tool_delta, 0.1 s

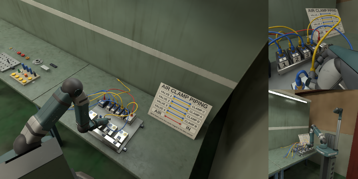R -135 1083 768, -2 72 70, 100 -5 8, 1, tips 18 36 106, 18 60 108, 7 44 66. Base. Camera 1156, 6 70 72, 100 -9 0

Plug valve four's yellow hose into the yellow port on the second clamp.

R499501500500500500499t500506497i501493497m500500498 B500500500
